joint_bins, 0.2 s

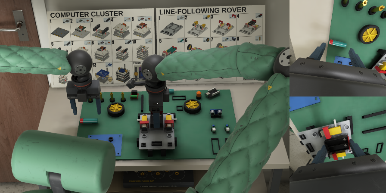R joints 133 30 -128 116 -61 65 145, 662 -81 70, 0 0 -100, 98 20 0, 71. L joints 127 44 -121 119 -69 74 76, 657 172 67, 0 -1 -100, 19 -98 1, 75. Torso joints 468. Camera -556 -355 1190, 75 19 -64, 21 -98 -4

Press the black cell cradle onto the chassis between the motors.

127 127 127 129 126 127 129 141 128 128 128 128 128 128 128 174 128
